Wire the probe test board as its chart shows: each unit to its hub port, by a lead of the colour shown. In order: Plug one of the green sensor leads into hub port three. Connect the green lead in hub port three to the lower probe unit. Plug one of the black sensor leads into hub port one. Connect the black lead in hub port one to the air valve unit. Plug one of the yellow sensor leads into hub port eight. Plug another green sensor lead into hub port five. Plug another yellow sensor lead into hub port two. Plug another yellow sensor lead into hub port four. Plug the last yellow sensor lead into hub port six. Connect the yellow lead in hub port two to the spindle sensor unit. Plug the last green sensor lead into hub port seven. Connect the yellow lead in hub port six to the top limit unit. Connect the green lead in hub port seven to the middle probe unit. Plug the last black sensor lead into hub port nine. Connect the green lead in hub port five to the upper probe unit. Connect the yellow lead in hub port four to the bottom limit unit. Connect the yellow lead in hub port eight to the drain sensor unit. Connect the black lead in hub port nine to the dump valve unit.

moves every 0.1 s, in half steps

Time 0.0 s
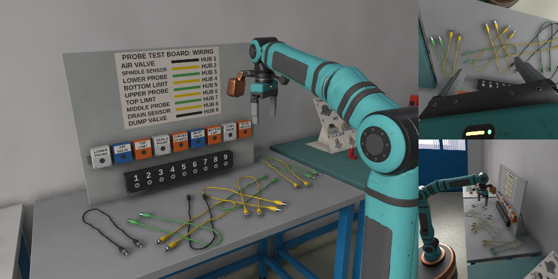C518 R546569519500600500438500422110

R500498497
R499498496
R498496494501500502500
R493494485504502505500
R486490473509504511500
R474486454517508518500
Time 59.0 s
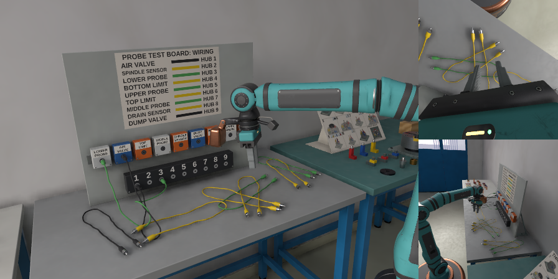C518 R533602497505600499462501408033

R469452457528542556500
R473456462527538551500
R478462469525532541500
R486470478519524530500
R493480486513514518500
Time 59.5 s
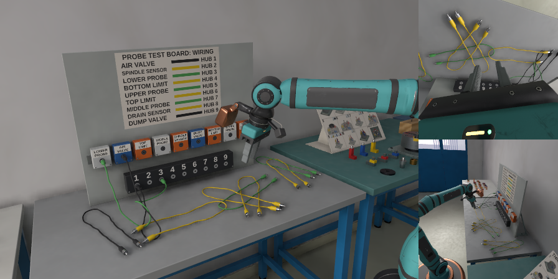C518 R527594490475595520438500421033

R497488492507508510500
R499494496504504505500
hold
hold
hold
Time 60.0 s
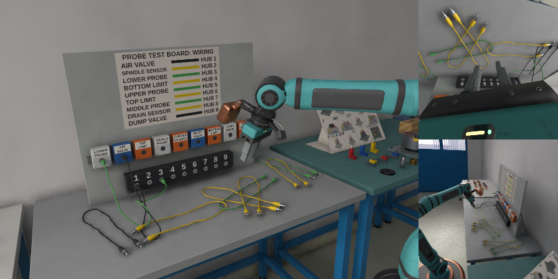C518 R527592489471593524435500424033

R503502500499498498500
R505508503498498497500
R514522512491498489500
R523538520484498480500
R536558536473496465500
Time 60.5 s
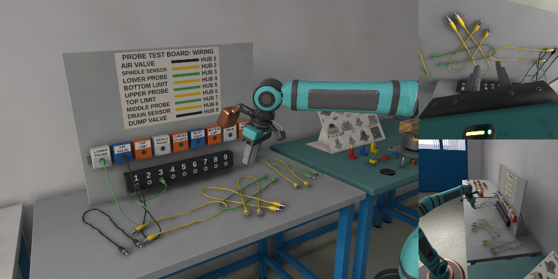C518 R529597491478596518436500423033

R546576545465496456500
R554588552459494448500
R559592556457494445500
R561592556456494443500
R558586556457494445500
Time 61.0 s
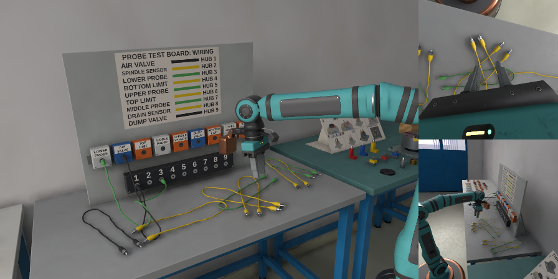C518 R540616503515598489440500420033

R551572546465494451500
R541556537472496461500
R528534524483496475500
R515518513491498484500
R508506507
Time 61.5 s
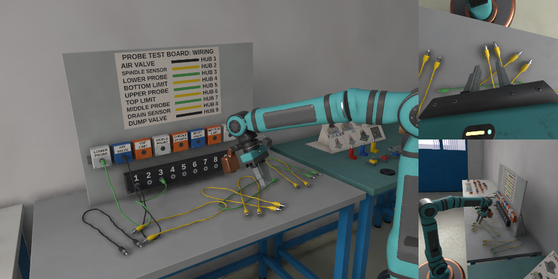C518 R546625509536590474442499419033

hold
hold
hold
R508508494
R516518491500500500496
R528536484
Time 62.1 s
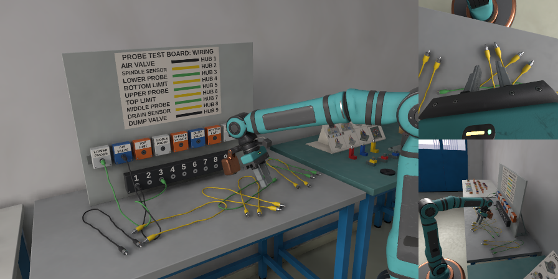C518 R547627509537589473442500419029

R537552479
R540562477
R539564478
R528556484
R518548491
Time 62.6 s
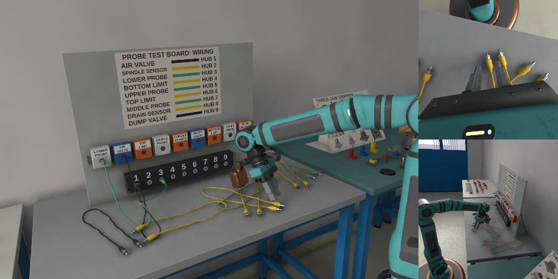C518 R554638505537589473442500419029

R509534496
R503522498
R502510499
R502504499
hold
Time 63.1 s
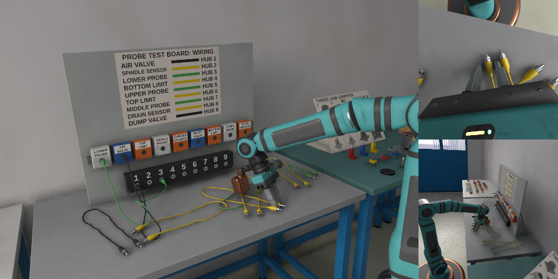C518 R556645504537589473442500419029

R502498499501500502471
hold
hold
hold
hold
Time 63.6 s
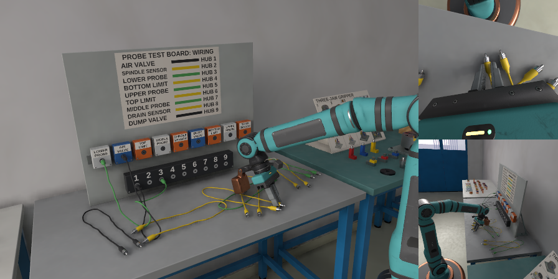C518 R556645504537589474442500419013

hold
hold
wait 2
R502492499
R500480500500498500500
R500464503500494500500
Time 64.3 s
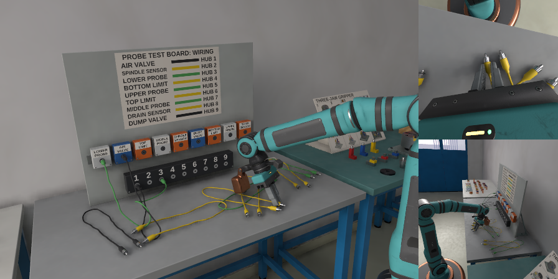C518 R556644504537589474442500418013

R494440509500484500500
R489418516499472498500
R481398525500454500500
R476386532499440498500
R469378540500428500500
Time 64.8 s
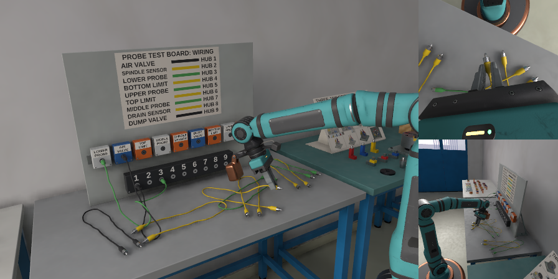C518 R553627508541589483463500407013

R466374541501422497500
R464376545502420499500
R463384544502420498500
R461406545500420500500
R460430546500418498500
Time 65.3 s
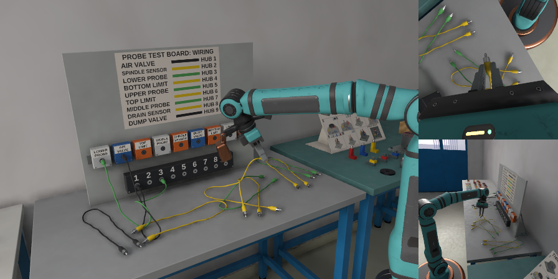C518 R545603517544589509519500402013

R458458546500418498500
R457478546502418501500
R455490544502418501500
R456494544502416501500
R455496543502416501500
